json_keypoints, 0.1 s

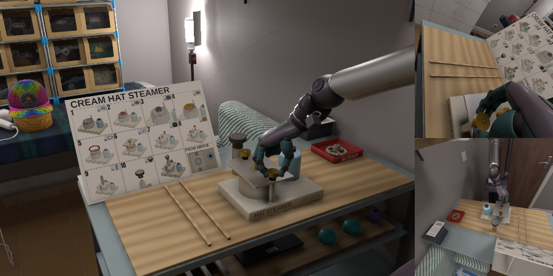R 474 125 127, -1 -1 -100, 73 68 -1, 20, tips 15 30 124, 24 64 125, 6 66 125, -10 42 57, -21 41 52. Base. Camera -160 690 586, 79 -47 -40, -52 -85 -2
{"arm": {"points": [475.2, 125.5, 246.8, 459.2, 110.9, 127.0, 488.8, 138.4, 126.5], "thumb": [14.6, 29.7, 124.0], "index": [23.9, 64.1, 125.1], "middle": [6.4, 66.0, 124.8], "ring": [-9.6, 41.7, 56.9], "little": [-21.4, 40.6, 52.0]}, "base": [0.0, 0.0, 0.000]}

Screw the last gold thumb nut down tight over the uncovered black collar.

{"arm": {"points": [474.9, 125.1, 247.3, 463.1, 119.2, 127.3, 486.3, 129.8, 127.2], "thumb": [17.3, 51.2, 116.2], "index": [22.0, 53.7, 121.8], "middle": [6.0, 55.9, 120.8], "ring": [-10.6, 42.6, 56.0], "little": [-21.1, 40.6, 52.0]}, "base": [-0.1, -0.1, 0.000]}
